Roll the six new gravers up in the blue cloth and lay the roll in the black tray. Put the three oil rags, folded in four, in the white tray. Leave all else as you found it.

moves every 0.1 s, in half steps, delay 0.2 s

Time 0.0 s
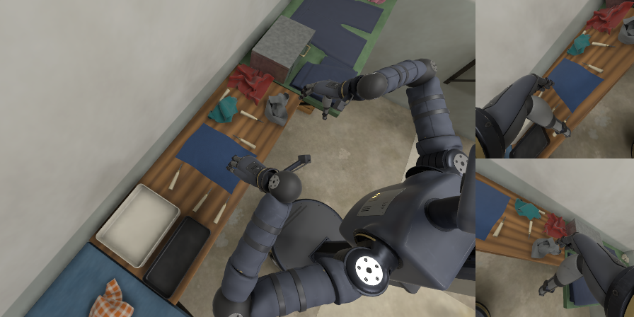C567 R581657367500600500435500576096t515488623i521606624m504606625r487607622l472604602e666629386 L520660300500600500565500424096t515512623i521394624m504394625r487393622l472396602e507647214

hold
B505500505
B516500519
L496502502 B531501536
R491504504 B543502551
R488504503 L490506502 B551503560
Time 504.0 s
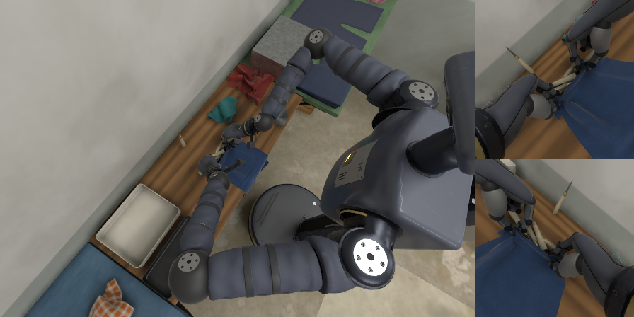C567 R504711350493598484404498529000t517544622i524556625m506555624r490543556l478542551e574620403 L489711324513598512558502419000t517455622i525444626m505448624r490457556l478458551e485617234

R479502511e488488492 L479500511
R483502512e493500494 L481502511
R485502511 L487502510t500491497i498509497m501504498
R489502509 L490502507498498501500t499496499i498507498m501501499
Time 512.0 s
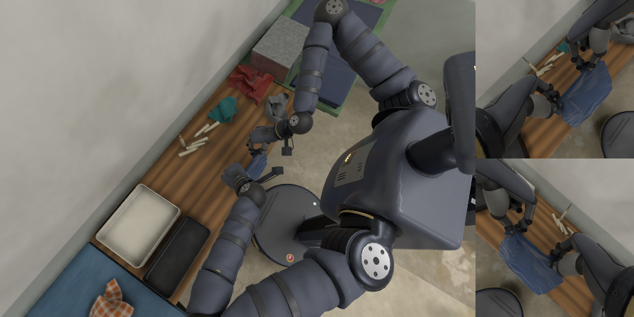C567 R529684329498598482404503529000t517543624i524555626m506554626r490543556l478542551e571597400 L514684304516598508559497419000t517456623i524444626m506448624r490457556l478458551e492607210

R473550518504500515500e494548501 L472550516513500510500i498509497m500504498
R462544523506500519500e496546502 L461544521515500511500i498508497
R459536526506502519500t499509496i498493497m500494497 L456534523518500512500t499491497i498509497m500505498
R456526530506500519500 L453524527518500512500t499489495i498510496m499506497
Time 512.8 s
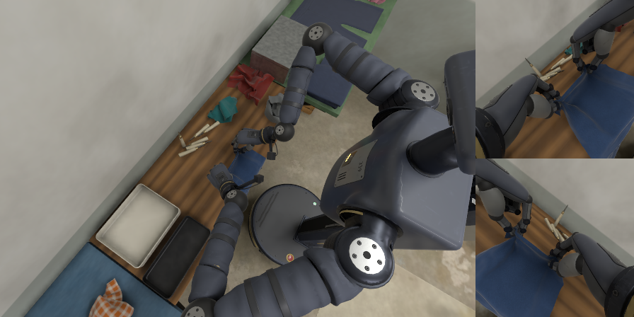C567 R511699340473596491407477528000t517543623i524554626m506554625r490543556l478542551e573617402 L496699315501596528557522421000t517456623i524444626m506449625r490457556l478458551e492623211

R455504526504500514500t499510496i498493497m499494497e517534508 L455504526513498510500t499489496i498509496m500505497e501522508
R471504519502500510500t500513495i498491497m500493496e511524504 L470504517508500508500t500487495i497510496m500506497e501516506
Rt499508497i499493498m500495497 L486500508t499492497i498508497m500504498
R499498503501500502500 Lt499493497m500503498
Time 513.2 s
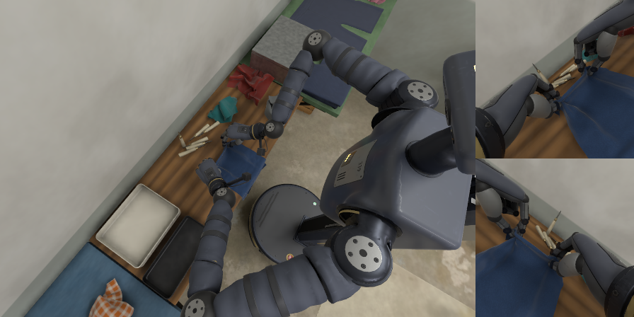C567 R500700347463593493410466527000t517543624i524555626m506553625r490543556l478542551e575623403 L485701321494593537555534423000t517456623i525444626m506449625r490457556l478458551e492628213

hold
hold
hold
Lt499493498
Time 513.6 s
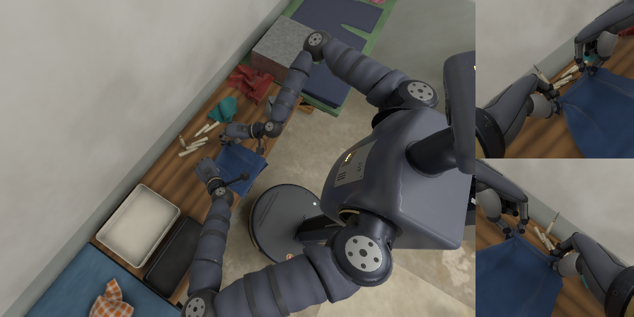C567 R500700347463593494410466527000t517543624i525554626m506553625r490543556l478542551e575623404 L485700321494593537555534424000t517456623i525445626m506448624r490457556l478458551e492628213

hold
L501498502
L501498502502500499500
hold
hold
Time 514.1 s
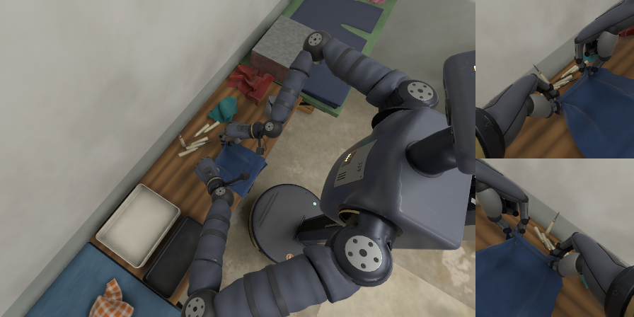C567 R500700347463593493410466527000t517543624i525554626m506553625r490543556l478542551e575623404 L485700321494592538555534424000t517456623i525444626m506448624r490457556l478458551e492628213

R500500500
hold
R494508502498500496500 L496508502497500497500
R489516505497502493500 L492516506491500495500
R484524509495502489500 L485522511489500494500
R483528512496500486500 L483528512488500492500
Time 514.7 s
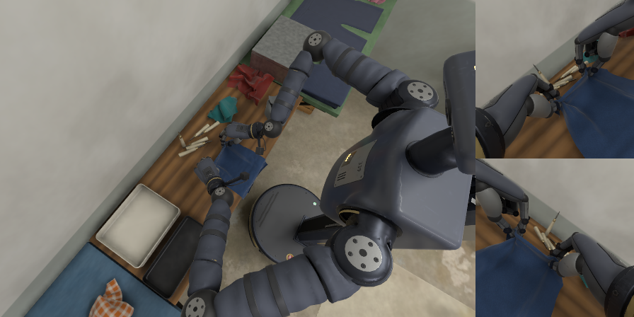C567 R499701347465593493409468528000t517543624i525554626m506553625r490543556l478542551e575623403 L484702321496593536556532423000t517456623i525444626m506448624r490457556l478458551e491627215

R484526509497498488500 L485526511490500491500
R488520507498500490500 L488520507491500495500
R493510505497500493500 L493512505495500498500
R498502501499500498500
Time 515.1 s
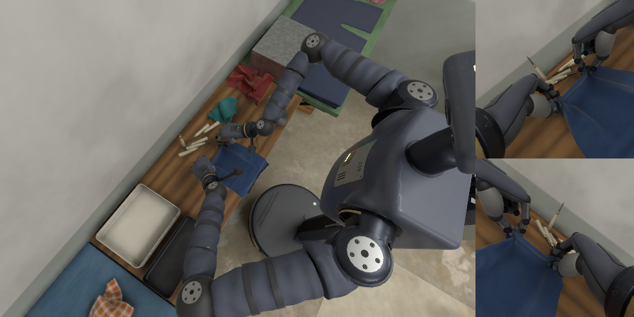C567 R496707349473596490407477528000t517543624i525554626m506553625r490543556l478542551e573623401 L481707324501596528557523421000t517456623i525444626m506448624r490457556l478458551e488625222

Re497494499
hold
hold
hold
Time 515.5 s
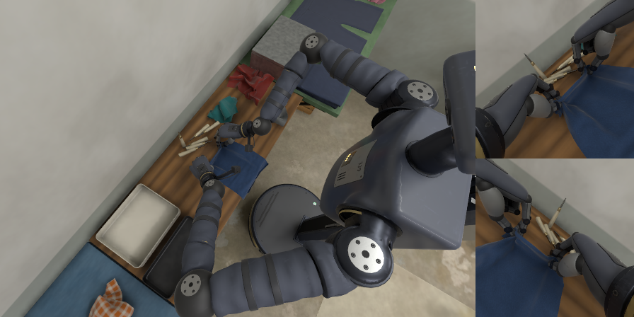C567 R496708349475596490407479529000t517543624i525554626m506553625r490543556l478542551e572623401 L481708324502596527557521421000t517456623i525444626m506448624r490457556l478458551e488625223

hold
hold
hold
Rt499508497i498495498
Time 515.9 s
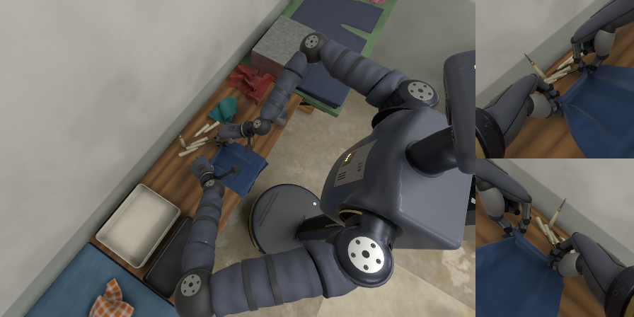C567 R496708349475596490407479529000t517543624i525554626m506553625r490543556l478542551e572623401 L481708324502596527557521421000t517456623i525444626m506448624r490457556l478458551e488625223

Rt499503499i498497499m500498499r500499502l500499501 Lt498498499i498505498m500501499r500501502l501501502
Rt498497500i499501499m500502500r500498506l501498505 Lt498504500i499501499m500497500r500502507l501502506
Rt498494500i500503499m500504500r500498509 Lt498507501i499499499m500495501r500502506
Rt499494500r500498507l501499504 Lt498508501m500495501
Rt499496501r500499505 Lr500500502l500500502
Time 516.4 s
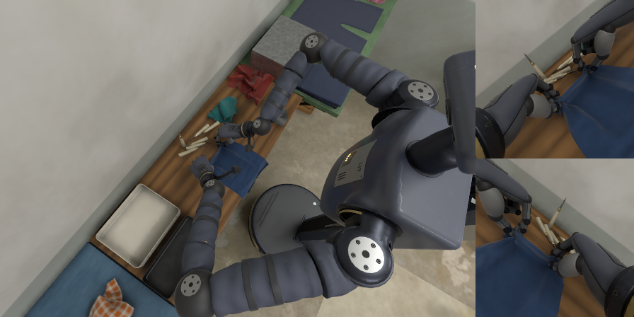C567 R496708349475596490407479529000t515540624i524555625m506555625r490541562l478540555e572623401 L481708324502596527557521421000t516459624i524445625m506446625r490459561l479460556e488625223

Rt500496500i500503500m500503500r500500502l500500502 Lt499505500i500496500m500496500r500500502l500500502
R500498500t500497500 L500498500t500503500r500500502
Rt500498500l500500502 Lr500500502l500500502
hold
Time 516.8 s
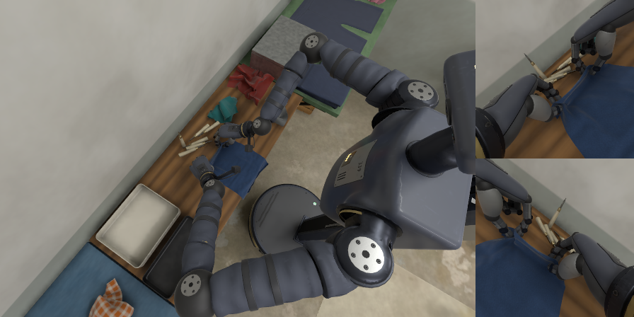C567 R496708349475596490407479529010t515535624i524559625m506559625r490540566l479540557e572623401 L481708324502596527557521421010t515466624i524441625m506441625r490459564l479460558e488625223

Rt500497500i500503500m500503500 Lt500503500i500497500m500497500r500501501
Rl500500501 Lr500501501
L500498500
R500498500
Rt500497500i500503500m500503500 Lt500503500i500497500m500497500
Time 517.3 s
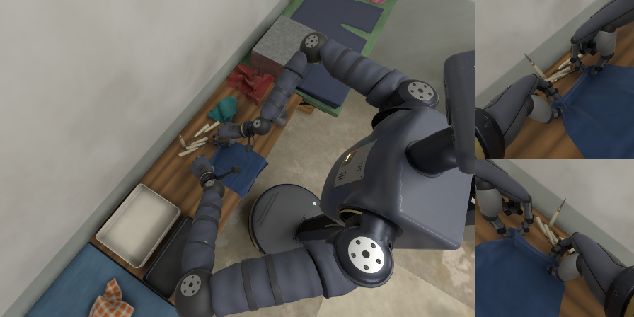C567 R496708349475596490407479529016t515531624i524562625m506562625r490540566l478540559e572622401 L481708324502596527557521421017t515469624i524438625m506437625r490460566l479460560e488625223

hold
hold
hold
Rt500497500i500503500m500503500 Lt500503500i500497500m500497500
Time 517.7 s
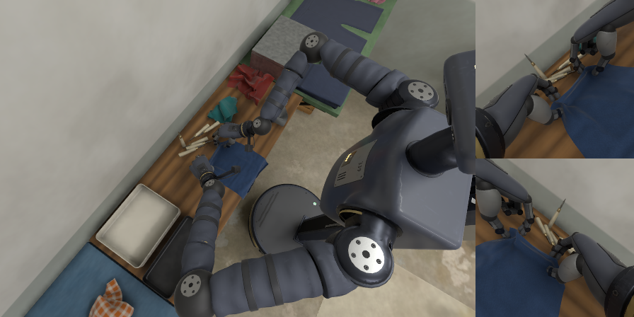C567 R496708349475596490407479529022t515528624i524565625m506565625r490540566l478540559e572622401 L480708324502596527557521421022t515472624i524435625m507434625r490460566l479460560e488625223

hold
hold
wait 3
R505464502503494503500t501497500i500503500m500503500 L502464495502504504500t500503500i500497500m500497500
R512434502507490506500t501495500i500505500m500505500e514452518 L503434488504508509500t500504500i500496500m500496500e502456473
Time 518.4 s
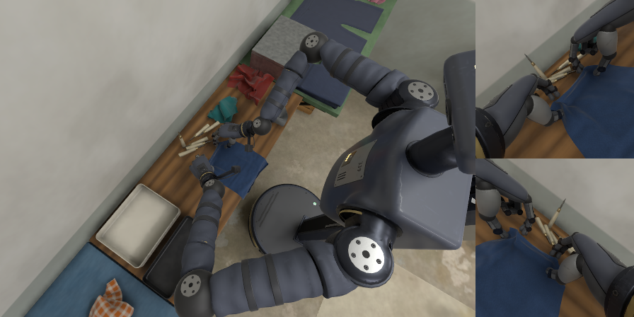C567 R496708349475596490407479529027t514526624i524568625m506568625r490540566l478540559e572622401 L480708324502596527557521421028t515475624i524432625m507432625r490460566l479460560e488625223

R519442503508488509500e519460518 L506442482506508513500t500504500i500496500m500496500
R524468505509486511500t500496500i500504500m500504500 L508466477507510512500t500504500i500496500m500497500
R532482508511484515500t500497500m500503500 L506482469512512512500t500504500m500497500
R540488511510484518500t500496500i500504500m500504500e553522532 L508490462514514513500t500504500i500496500m500496500
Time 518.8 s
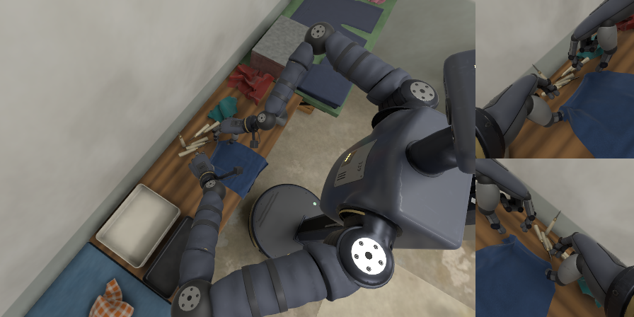C567 R499696350469595493406471519037t515521624i524573625m506573625r490540566l478540559e576615405 L481696320495595531550529418037t515479624i524427625m507427625r490460566l479460560e490619215

R551492513508484518500 L513492455515516515500
R558494512507484521500t500496500i500504500m500503500e576536535 L517490449517516514500t501504500i500496500m500496500
R553494512506486519500e576534530 L516494452515512511500
R548496510504488515500e573532523 L514498457515510509500
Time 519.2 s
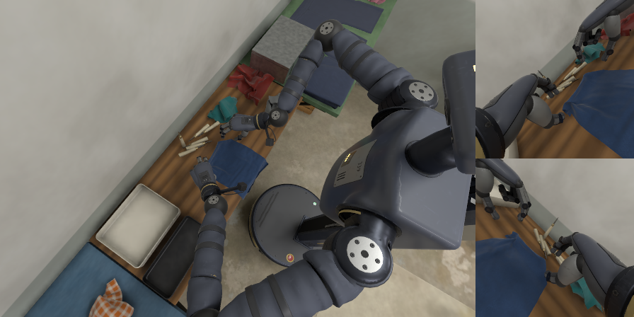C567 R508694353458591495409458506044t515518624i524576625m506577625r490540566l478540559e590620413 L483694313490591541538542417044t514482624i524424625m507423625r490460566l479460560e498625199

R543498508503490516500t500497500i500502500m500503500e573534519 L512498462515510509500t500503500i500498500m500498500
R535500507502492514500e561530511 L511498469511508506500e543526458
R527502506502494510500e544518507 L509500476509506505500e533518471
R521500504501494508500 L507500482509506505500e529516477
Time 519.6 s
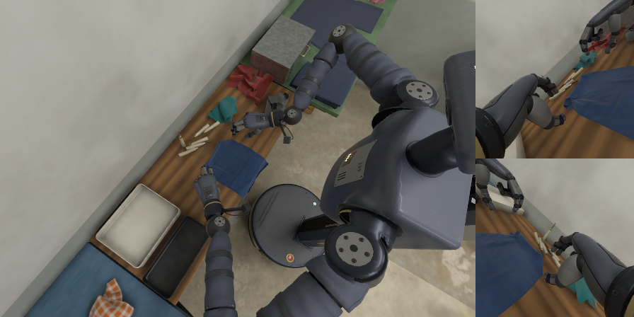C567 R518693355447585494415447497050t515515624i524579625m506579625r490540566l478540559e606627417 L486693304487585551528553420050t515486624i524421625m507420625r490460566l479460560e509631187

R520500502499494509500 L507502480508504503500e526514480
R522502501499496507500 L507502480508504503500e514496483
R523500503501496508500t500498500i500502500m500502500 L509498481508506503500t500502500i500498500m500498500e501482493
R525500502501494508500 L510498483508506503500e495476498
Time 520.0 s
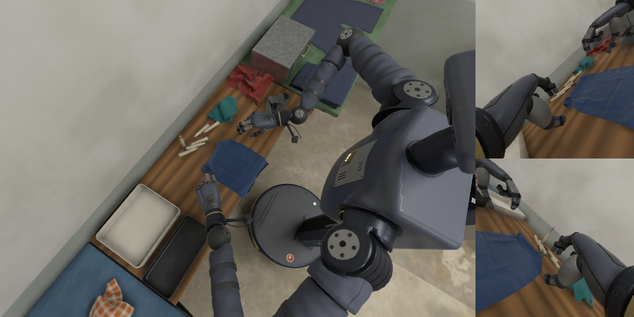C567 R522693356442581492419441493052t515513624i524580625m506581625r490540566l478540559e613629418 L488693299486581557523558422052t515487624i524420625m507420625r490460566l479460560e514633183

R524500501499494509500 L513500484508506503500e492476501
R522500501499494509500 L513500484510506502500e486470504
R522500501499494509500 L512500482510504502500e483468507
R522500501499494509500 L512500482510504502500e481466511
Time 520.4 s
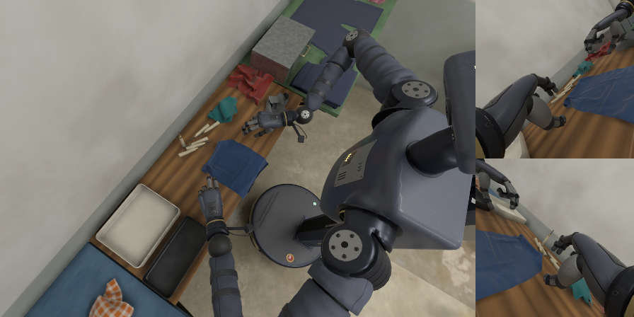C567 R528693356437577490424436490055t515512624i524581625m506582625r490540566l478540559e620631419 L491693295486577562518564425055t515489624i524418625m507418625r490460566l479460560e512627182

R526502500498494512500t500498500i500502500m500502500 L515502480510504502500t500502500i500498500m500498500e477466517
R532502497498492516500 L518502477512506503500e476468519
R535502496496492517500m500501500 L520502472515508504500e475474524
R537504491495490519500i500501500 L526506469519508503500i500499500e482490519
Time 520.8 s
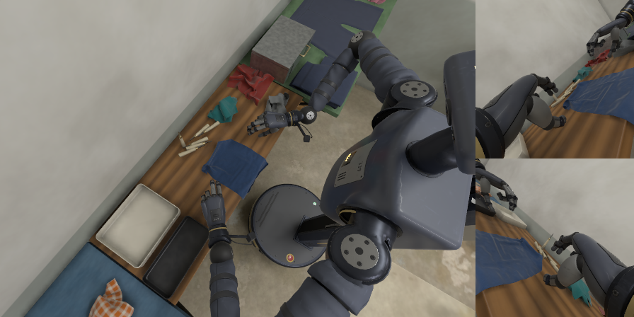C567 R533692356431571487430430487057t515511624i524582625m506583625r490540566l478540559e626632419 L494692291487571569514570430057t515489624i524417625m507417625r490460566l479460560e508620186

R541506485496488521500e529522492 L533508471523508503500e491512510
R543510479495486524500e524528490 L540512472525508502500e497528508
R543512479492486527500 L543516473525506502500e498536510
R543518477491486525500 L543520473525506502500e497544514
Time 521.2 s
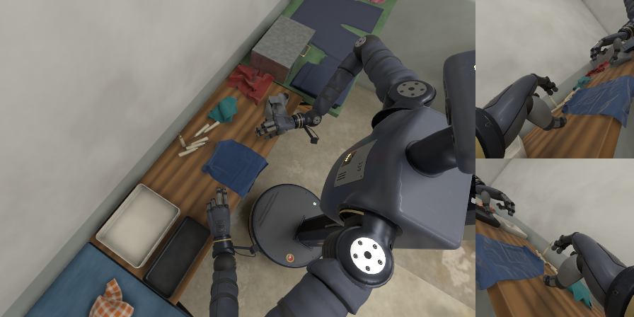C567 R543693353421557477445418483059t515510624i524584625m506584625r490540566l478540559e632636417 L501693284489557582507582444059t515490624i524416625m507416625r490460566l479460560e505621188

R543524477491486525500 L541524474527506502500e497552519
R541528478491488525500 L539528475527506502500e499558522
R538532477491490524500 L537532475525506502500e503562523
R536536478490494522500 L536536478523504503500e505564526
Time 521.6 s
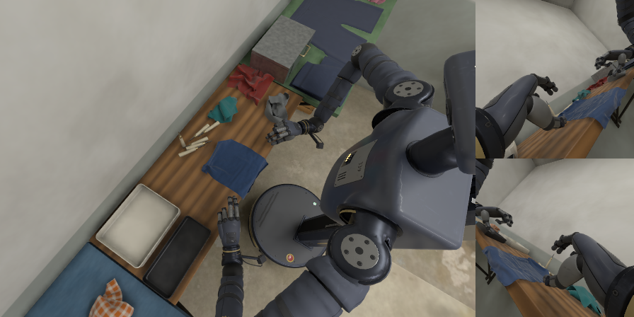C567 R551697348415541467462409484059t515510624i524584625m506584625r490540566l478540559e630644414 L510697279492541591504591459059t515490624i524416625m507416625r490460566l479460560e505632192

R530542478491498519500 L534542483522502501500e509570531
R521550473493498518500 L532550493520500500500e517576534
R513560468494498516500 L532560504515500500500e522582541
R504552474496500511500 L527552508511500500500
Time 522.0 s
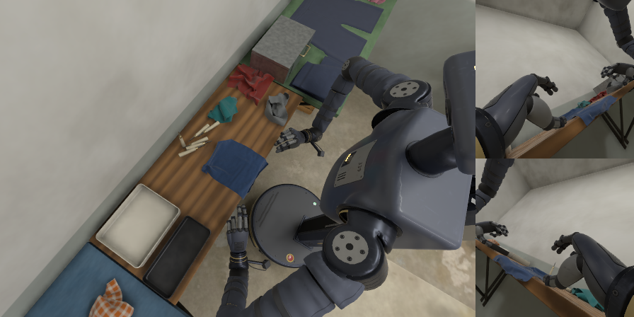C567 R559706342411522460480402491059t515510624i524584625m506584625r490540566l478540559e624657408 L518706275494522597501598478059t515490624i524416625m507416625r490460566l479460560e507648198

R499524487 L513524505
hold
hold
L500500500
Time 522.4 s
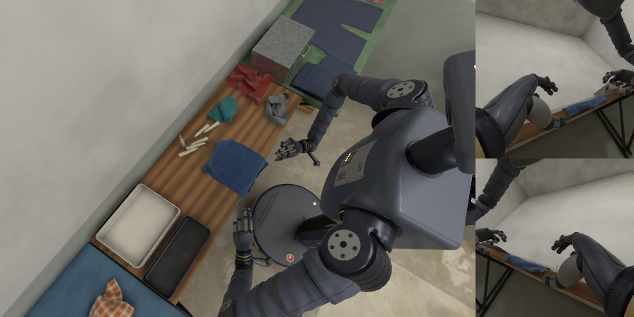C567 R559713339410517460485401493059t515510624i524584625m506584625r490540566l478540559e621665402 L522713276494517598501599483059t515490624i524416625m507416625r490460566l479460560e510656203

R500502500 L501502502
R497502499 L500502504
R497504497 L501504508
R494504496 L502506510
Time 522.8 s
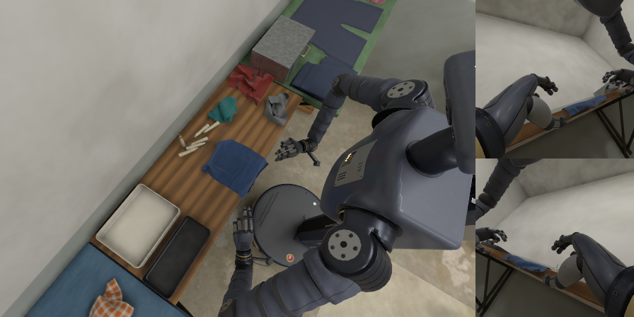C567 R559713338410517460485401493059t515510624i524584625m506584625r490540566l478540559e621665402 L522713277494518598501598483059t515490624i524416625m507416625r490460566l479460560e510656204

R493504494 L503506512
R491506495 L504506514
R491506495 L504506515
R491506493 L504506515
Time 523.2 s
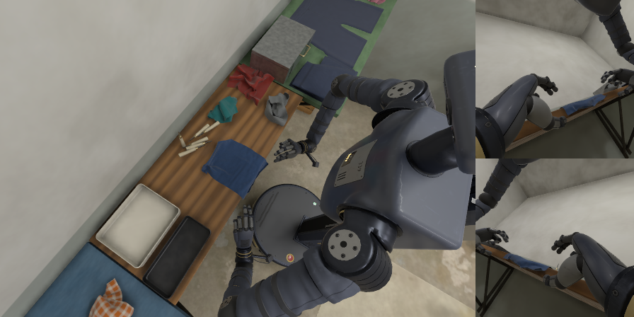C567 R558714337410517460485401493059t515510624i524584625m506584625r490540566l478540559e620666401 L522714280494518598501598483059t515490624i524416625m507416625r490460566l479460560e510658205

R491504493 L503506516
R489504494 L503504516
R488504492 L503504516
R488504492 L501504517
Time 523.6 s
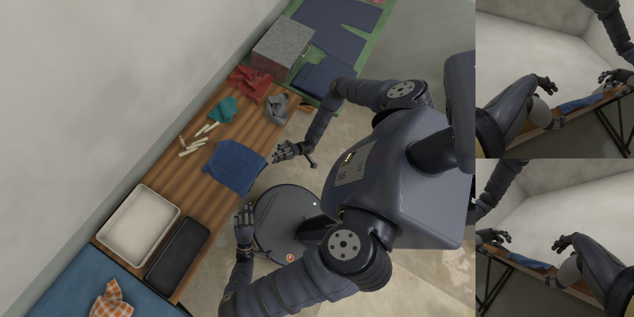C567 R555715336410517460485401493059t515510624i524584625m506584625r490540566l478540559e619667399 L523716283494518598501598483059t515490624i524416625m507416625r490460566l479460560e510660208

R489504494 L501504517
R489502494 L501502517
R489500494 L501502517
R487500495 L500500515
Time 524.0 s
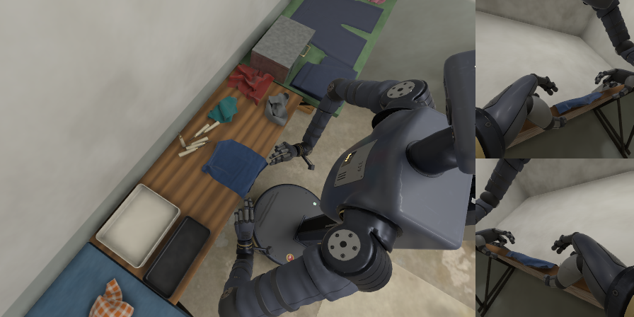C567 R553716334410517460485401493059t515510624i524584625m506584625r490540566l478540559e617668398 L523717287494518598501598482059t515490624i524416625m507416625r490460566l479460560e510661210

R487500495 L498500516
R487500495 L497500519
R486500493 L497500519
R484500494 L497500519
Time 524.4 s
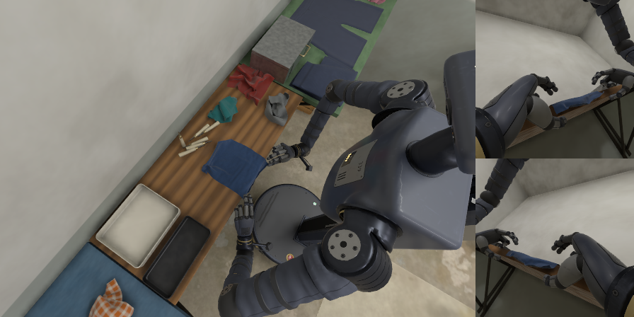C567 R550716333410517460484401493059t515510624i524584625m506584625r490540566l478540559e615669397 L523717291494518598501598483059t515490624i524416625m507416625r490460566l479460560e510662212

R485500496 L496498517
R487500495 L496498517
R489498494 L496500515l500501500
R489500496 L495500513
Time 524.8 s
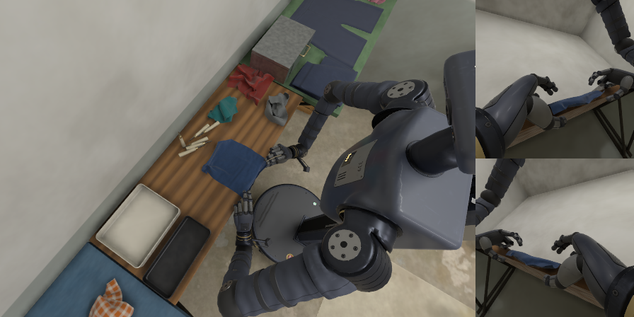C567 R546716331410517460485401492059t515510624i524584625m506584625r490540566l478540559e613670396 L523716295493518598501598483059t515490624i524416625m507416625r490460566l479460559e509663213

R491498499 L496498511l500501501
R494494501 L497496508
R497492499 L502492504l499500502
R500490500 L506488499l499500502
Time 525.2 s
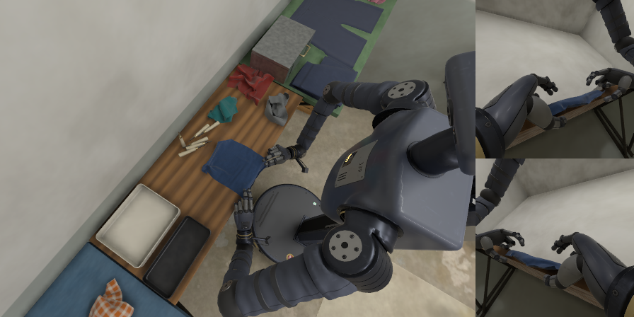C567 R545715331410517460484402492059t515510624i524584625m506584625r490540566l478540559e613670396 L523716296492518598501598482059t515490624i524416625m507416625r490460566l480461559e509662213

R500488500 L508488494
R500488500 L508488494
R502488499 L508488494
R502488499 L507488495l500500499
